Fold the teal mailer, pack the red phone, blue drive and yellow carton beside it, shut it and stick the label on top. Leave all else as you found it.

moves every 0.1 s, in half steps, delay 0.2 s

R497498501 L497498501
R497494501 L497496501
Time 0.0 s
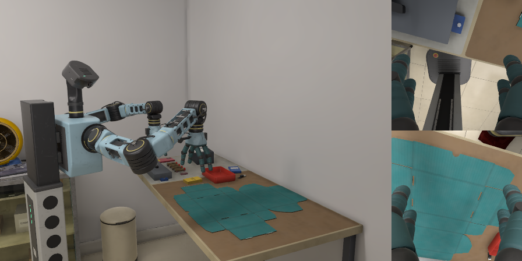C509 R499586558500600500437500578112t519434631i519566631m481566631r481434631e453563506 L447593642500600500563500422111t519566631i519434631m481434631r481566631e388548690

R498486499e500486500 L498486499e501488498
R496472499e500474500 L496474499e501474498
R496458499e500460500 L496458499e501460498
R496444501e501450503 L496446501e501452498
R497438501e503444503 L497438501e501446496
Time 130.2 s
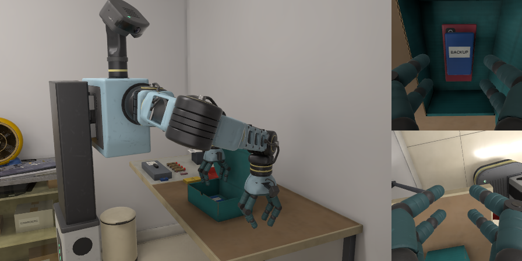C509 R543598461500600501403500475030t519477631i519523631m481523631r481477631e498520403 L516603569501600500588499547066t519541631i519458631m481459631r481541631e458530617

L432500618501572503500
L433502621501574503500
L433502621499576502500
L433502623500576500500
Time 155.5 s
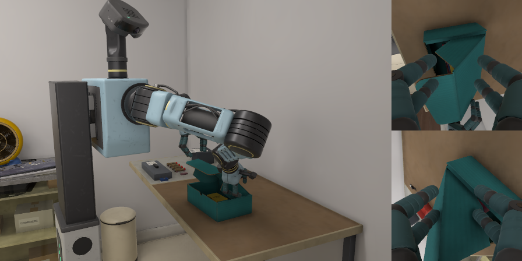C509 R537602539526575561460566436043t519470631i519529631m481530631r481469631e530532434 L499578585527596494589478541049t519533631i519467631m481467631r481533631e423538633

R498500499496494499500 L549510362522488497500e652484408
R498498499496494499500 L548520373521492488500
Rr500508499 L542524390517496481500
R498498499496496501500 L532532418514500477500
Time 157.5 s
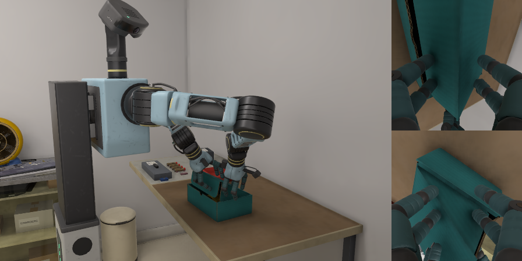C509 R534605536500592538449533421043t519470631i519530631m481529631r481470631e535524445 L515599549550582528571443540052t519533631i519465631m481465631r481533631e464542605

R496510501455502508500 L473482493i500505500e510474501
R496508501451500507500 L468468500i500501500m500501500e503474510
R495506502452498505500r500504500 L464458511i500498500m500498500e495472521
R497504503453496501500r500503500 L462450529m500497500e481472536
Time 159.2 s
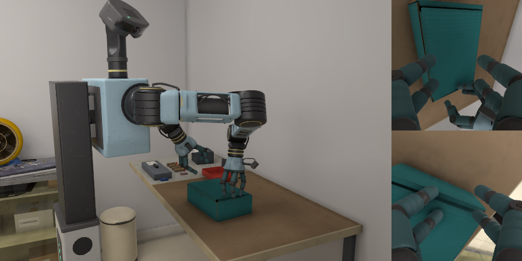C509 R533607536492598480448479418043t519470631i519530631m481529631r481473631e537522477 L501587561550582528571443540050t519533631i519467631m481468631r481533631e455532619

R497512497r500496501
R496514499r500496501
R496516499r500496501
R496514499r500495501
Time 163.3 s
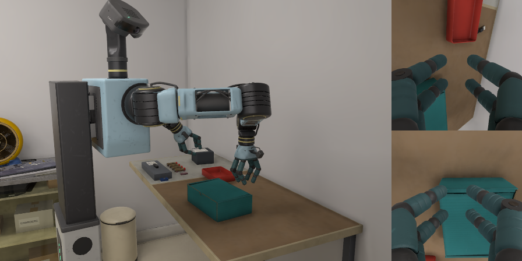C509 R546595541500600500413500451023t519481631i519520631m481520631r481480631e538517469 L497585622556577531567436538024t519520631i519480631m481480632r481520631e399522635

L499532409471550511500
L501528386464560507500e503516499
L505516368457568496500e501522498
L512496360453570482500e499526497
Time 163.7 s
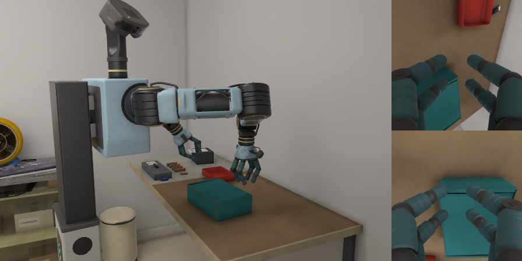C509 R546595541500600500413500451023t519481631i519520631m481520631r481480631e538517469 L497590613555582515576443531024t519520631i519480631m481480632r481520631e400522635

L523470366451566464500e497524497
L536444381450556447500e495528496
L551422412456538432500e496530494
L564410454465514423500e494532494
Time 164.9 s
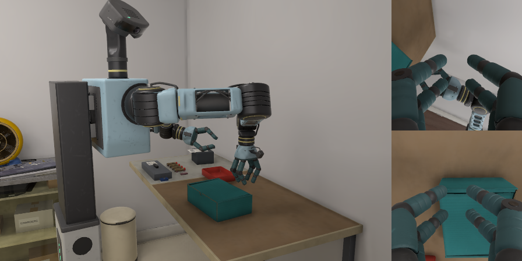C509 R546595541500600500413500451023t519481631i519520631m481520631r481480631e538517468 L518571597595520478526407525024t519520631i519480631m481480632r481520631e396535633

L458574598529454533500e490516492
L458564574523464533500e496512494
L464550551516476529500e498510495
L473532529510486520500
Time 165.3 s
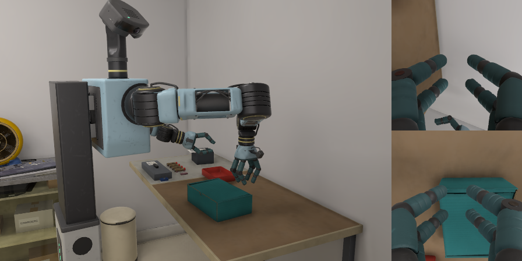C509 R546595541500600500413500451023t519481631i519520631m481520631r481480631e538517468 L515582619594532514530406516024t519520631i519480631m481480632r481520631e394538631

L485516512
hold
L498500499502498501500
hold
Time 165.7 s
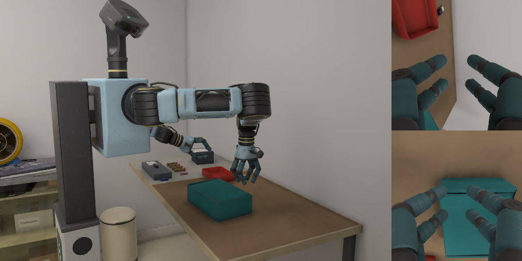C509 R546595541500600500413500451023t519481631i519520631m481520631r481480631e538517469 L510589626587542526540409513024t519520631i519480631m481480632r481520631e393539631

hold
hold
B500503500
B501509500
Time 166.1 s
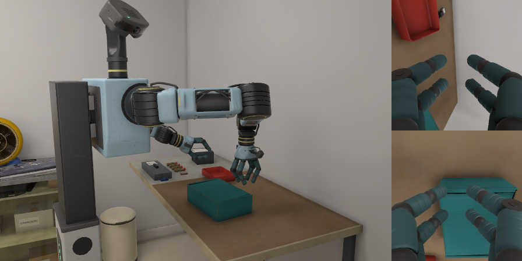C509 R546595541500600500413500451023t519481631i519520631m481520631r481480631e538517469 L510589626586542527540409513024t519520631i519480631m481480632r481520631e393539631

B502517499
B503526499
B504534500
B504541500
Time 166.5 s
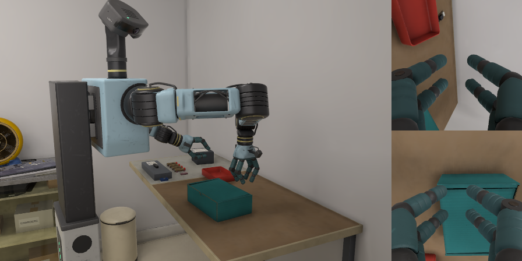C509 R544595544500600500413500451023t519481631i519520631m481520631r481480631e537517472 L508589629586542528540409512024t519520631i519480631m481480632r481520631e392539634

B505547499
B506553499
B506557499
B506561499
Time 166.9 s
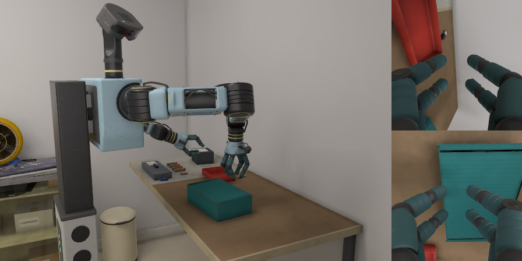C509 R537595562500600500413500451023t519481631i519520631m481520631r481480631e530517487 L501589647586542527540409513024t519520631i519480631m481480632r481520631e385539649

B507563499
B507565499
B507566499
B507565499
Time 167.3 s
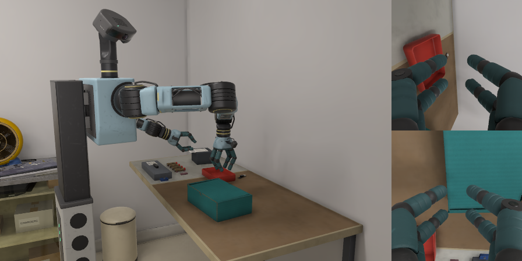C509 R526595586500600500413500452023t519481631i519520631m481520631r481480631e520517510 L491589671587542527540409513024t519520631i519480631m481480632r481520631e376539673

B507563499
B506560499
B506557499
B506552499
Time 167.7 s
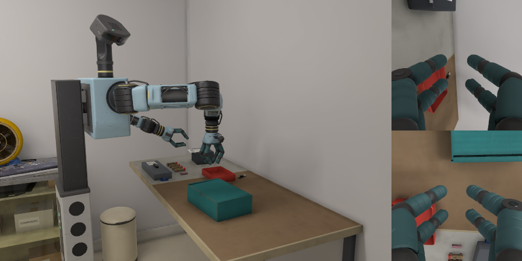C509 R516595611500600500412500452023t519481631i519520631m481520631r481480631e509517535 L480589696587542527540409513024t519520631i519480631m481480632r481520631e365539699

B505546499
B504539499
B503532499
B503525500
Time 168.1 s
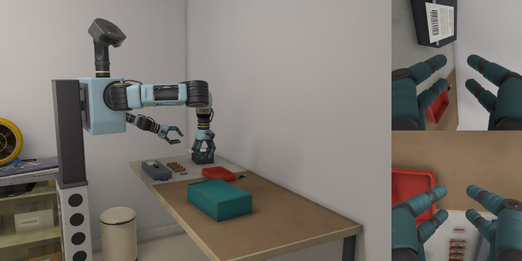C509 R507595630500600499412500452023t519481631i519520631m481520631r481480631e500517555 L472589716587542526540409513024t519520631i519480631m481480632r481520631e357539719

B502517500
B501508500
hold
hold
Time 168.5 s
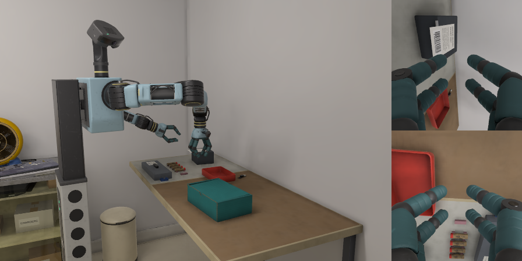C509 R504595639500600499412500452023t519481631i519520631m481520631r481480631e495517566 L469589724587542526540409512024t519520631i519480631m481480632r481520631e353539730

hold
hold
hold
hold
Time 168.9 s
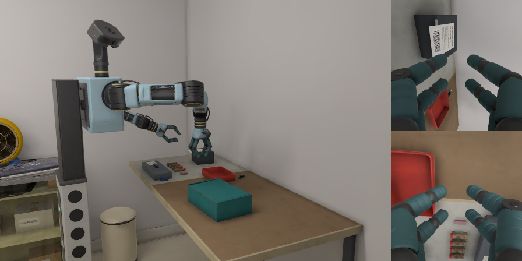C509 R504595638500600500412500452023t519481631i519520631m481520631r481480631e495517566 L469589724587542526540409512024t519520631i519480631m481480632r481520631e352539730

hold
hold
L509522503
L520546509501500498500
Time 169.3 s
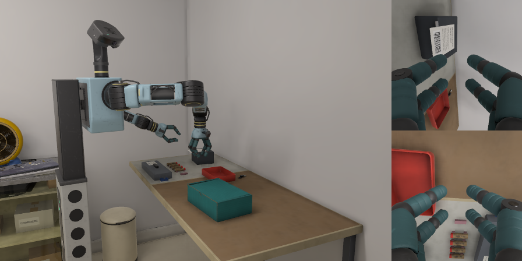C509 R504595639500600500412500452023t519481631i519520631m481520631r481480631e495517566 L469589724587542526540409512024t519520631i519480631m481480632r481520631e352539730

L529566514
L531574515501502498500
L533576515501502498500
L537572517501500496500
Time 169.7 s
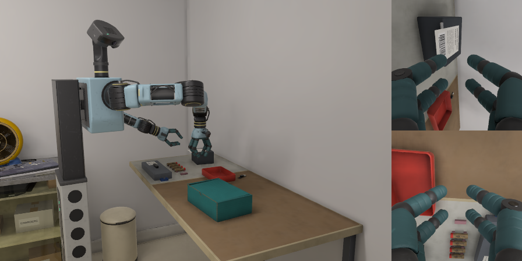C509 R504595639500600500412500452023t519481631i519520631m481520631r481480631e495517566 L472597726587541526540409512024t519520631i519480631m481480632r481520631e355544729

L547564516503500492500
L556554517504500489500
L556540517504500489500
L548526514
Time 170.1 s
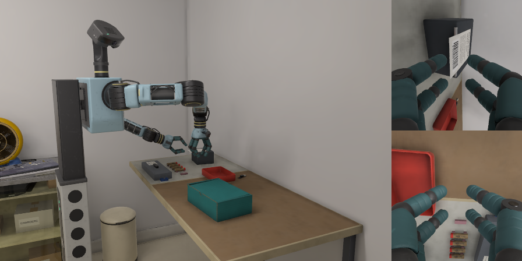C509 R504595639500600500412500452023t519481631i519520631m481520631r481480631e495517566 L480608729589539526537408511024t519520631i519480631m481480632r481520631e361553726

L531512508
L516502503
hold
hold
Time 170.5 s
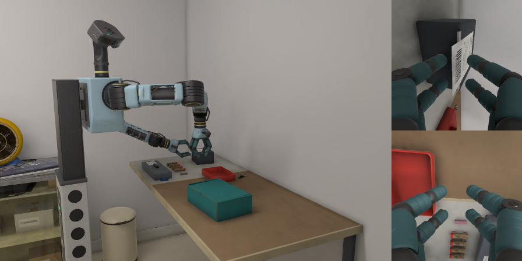C509 R504595639500600500412500452023t519481631i519520631m481520631r481480631e495517566 L487613731590535526533406510024t519520631i519480631m481480632r481520631e368561721

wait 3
L498498499
hold
hold
Lt500495500i500505500m500506499r500495500
hold
Lt500495500m500506499
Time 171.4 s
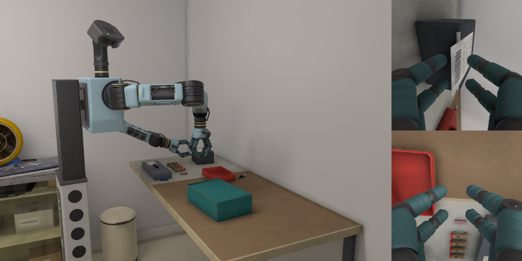C509 R504595639500600500412500452023t519481631i519520631m481520631r481480631e495517566 L487613731590535527533406510024t519520631i519480631m481480632r481520631e368561721

Lt500495500i500505500m500505500r500495500
Lt500495500i500504500m500505500r500495500
Lt500495500i500504500m500504500r500495500
Lt500495500i500505500m500505500r500495500
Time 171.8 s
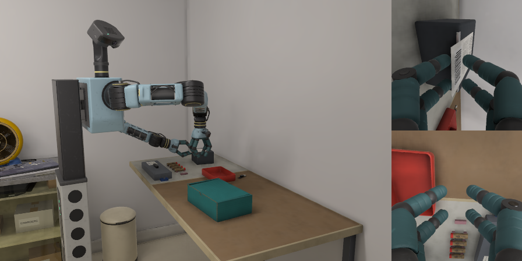C509 R504595639500600500412500452023t519481631i519520631m481520631r481480631e495517566 L487613731590535527533406510012t519514631i519486631m481487631r481514631e368561721

Lt500495500m500505500r500495500
Lt500495500i500505500r500495500
Lt500496500i500505500m500505500r500495500
Lt499500500i500505500m500501500r500500499
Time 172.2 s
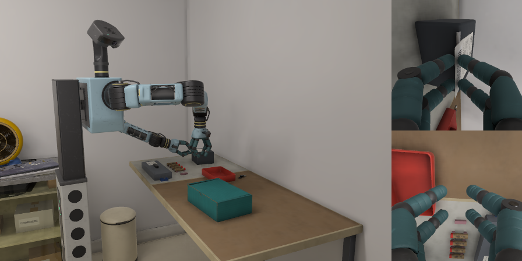C509 R504595639500600500412500452023t519481631i519520631m481520631r481480631e495517566 L487613731590535527533406510001t519508631i519491631m481492631r481509631e368561721

Lt500497498i500503498m500504498r500496498
L500498500t500494497i500507496m500509496r500491496
Lt500493496i500508495m500510495r500490495
Lt500493497i500508496r500491496
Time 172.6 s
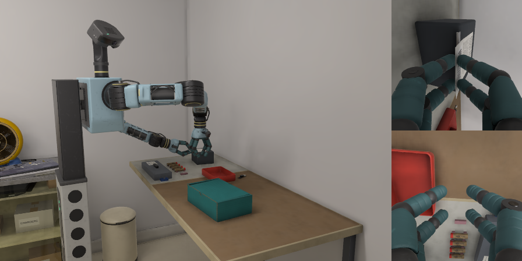C509 R504595639500600500412500452023t519481631i519520631m481520631r481480631e495517566 L487612731590535527533406510000t518507631i519493631m481493631r481508631e368561721

hold
Lt500494498
L495496496
L491490495
L484484492
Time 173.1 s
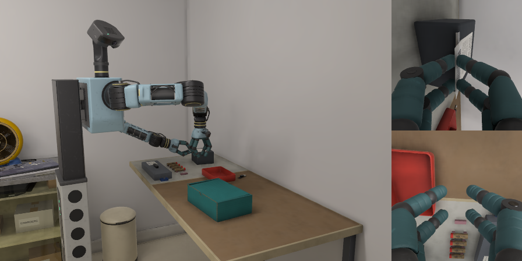C509 R504595639500600500412500452023t519481631i519520631m481520631r481480631e495517566 L488612732590535527533406510000t518506631i519493630m481494631r481506630e368561721

L476476490
L468464489
L466454488
L462442487
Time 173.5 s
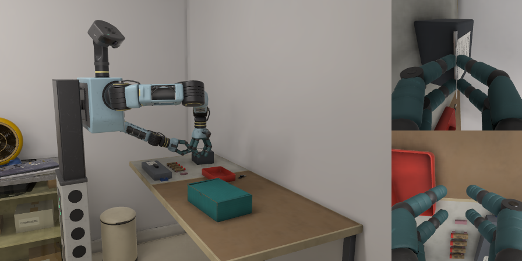C509 R504596639500600500412500452023t519481631i519520631m481520631r481480631e495517566 L486610731590535527533406510000t518506631i519493630m481494630r481506631e366560722

L460432486
L458426486
L455426484501500498500
L445440481
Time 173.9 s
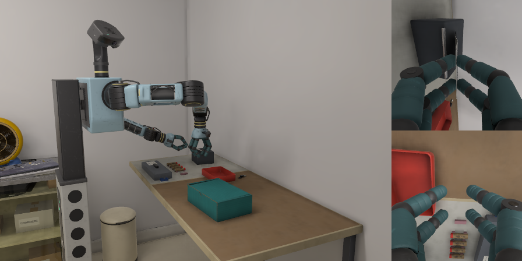C509 R504595639500600500412500452023t519481631i519520631m481520631r481480631e495517566 L480602729590535527533406510000t518506631i519493630m481494630r481506631e360553726

L434456477
L422468473
L417472472
L424478474
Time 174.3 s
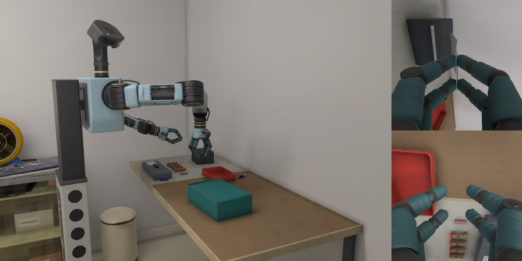C509 R504595639500600500412500452023t519481631i519520631m481520631r481480631e495517566 L471592727590534527533406510000t518506631i519493630m481494630r481506631e353544729

L440482477
L463490485
L482494492
hold
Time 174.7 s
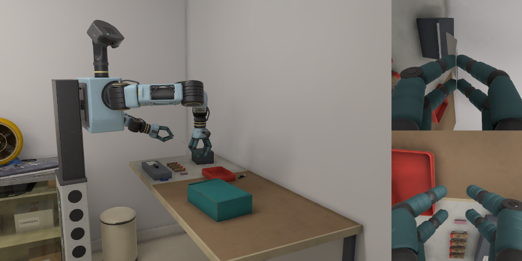C509 R504595639500600500412500452023t519481631i519520631m481520631r481480631e495517566 L459588723590534527533406510000t518506631i519493630m481494630r481506631e345533729

hold
hold
B500498500
B499491500
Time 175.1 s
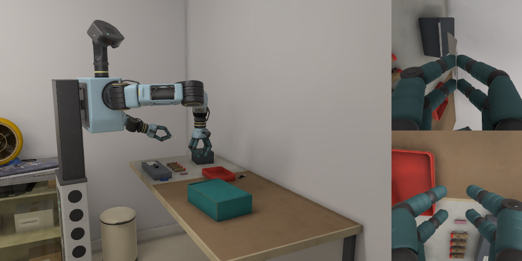C509 R504595639500600500412500452023t519481631i519520631m481520631r481480631e495517566 L457587722590534527533406510000t518506631i519493630m481494630r481506631e344531729

B498482500
B497472500
B496462500
B495454501
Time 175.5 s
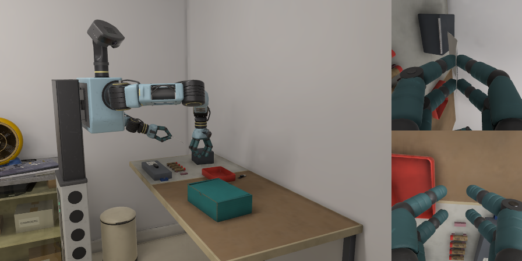C509 R505595635500600499412500452023t519481631i519520631m481520631r481480631e497517563 L458588718590534527532406510000t518506631i519493630m481494630r481506631e345531726

B494447501
B493441500
B493436500
B493433500
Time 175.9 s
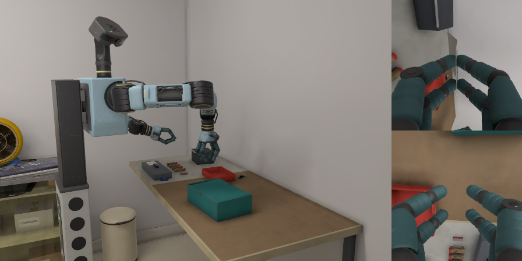C509 R513595615500600500412500452023t519481631i519520631m481520631r481480631e504517546 L466587699590534527533406510000t518506631i519493630m481494630r481506631e352531709

B493431501
B492430501
B492431501
B492433500
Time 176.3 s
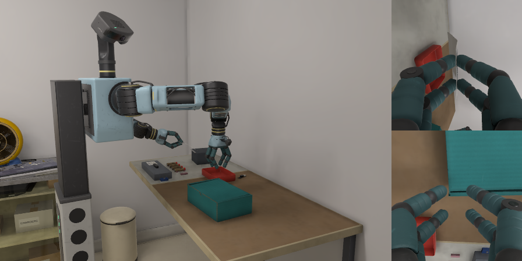C509 R525595589500600500412500452023t519481631i519520631m481520631r481480631e515517520 L477587672590534527533406510000t518506631i519493630m481494630r481506631e363531683

B493437500
B494442500
B495448500
B495455500
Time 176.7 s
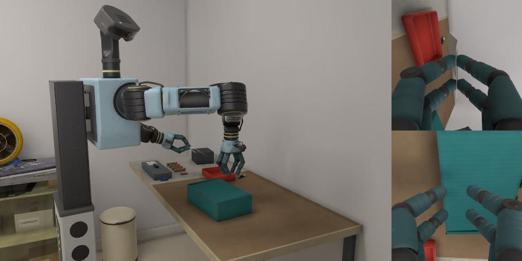C509 R535595563500600500412500452023t519481631i519520631m481520631r481480631e526517494 L488587646590534527533406510000t518506631i519493630m481494630r481506631e374531656

B496463501
B497472501
B498482500
B499491500
